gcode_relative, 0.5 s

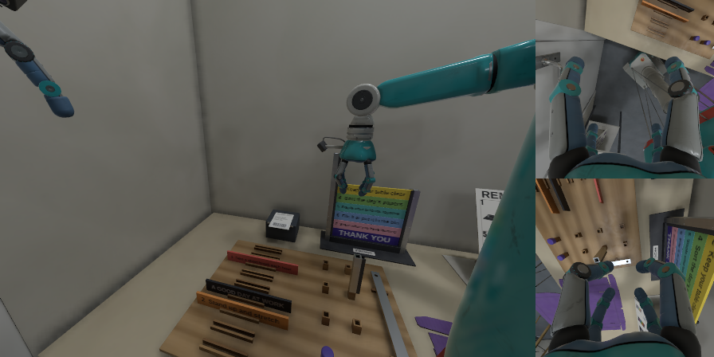R 304 -560 280, -2 1 -100, -46 -89 0, 45, tips 0 -29 123, 29 0 123, 0 29 123, -29 0 123. L 418 6 465, 0 0 -100, 0 -100 0, 126, tips 0 73 123, 73 0 123, 0 -73 123, -73 0 123. Base. Head -46 17. Camera 141 -67 452, 66 -68 -30, -72 -70 0

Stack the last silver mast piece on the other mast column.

T1 G91 G1 X-40.5 Y46.8 Z-66.5 A-0.3 B0.1 C-23.7 S45.3
